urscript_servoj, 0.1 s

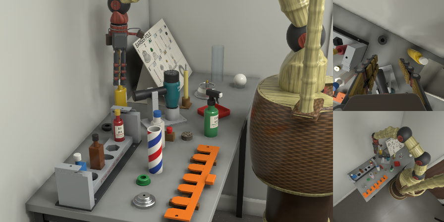R joints -15 22 33 71 3 51 -25, 676 185 200, 5 5 -100, 62 -78 -1, 56. Torso joints 255. Camera -294 1675 874, 42 -81 -42, -89 -45 -2
servoj([-0.2616, 0.3786, 0.5817, 1.2338, 0.0510, 0.8853, -0.4394])
rq_move(147)
set_torso([0.255])

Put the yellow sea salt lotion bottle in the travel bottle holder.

servoj([-0.1814, 0.4295, 0.5619, 1.1846, 0.0540, 0.9116, -0.6690])
